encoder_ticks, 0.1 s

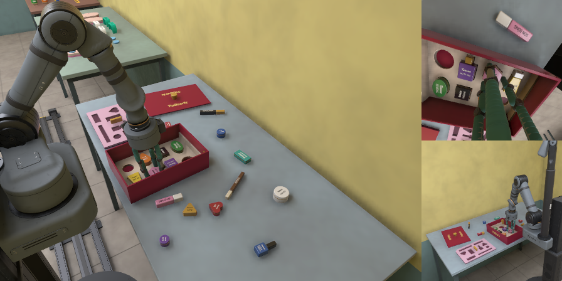R joints -95 105 32 127 -4 17 14, 369 101 42, 10 -2 -99, -46 -89 -3, 46. Torso joints 719. Base. Camera 152 -615 755, 41 66 -63, 85 -53 0
965,3242,2412,3498,1997,2240,2203,46,719,0,0,2048

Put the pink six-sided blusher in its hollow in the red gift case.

963,3243,2422,3498,2000,2227,2207,40,719,0,0,2048
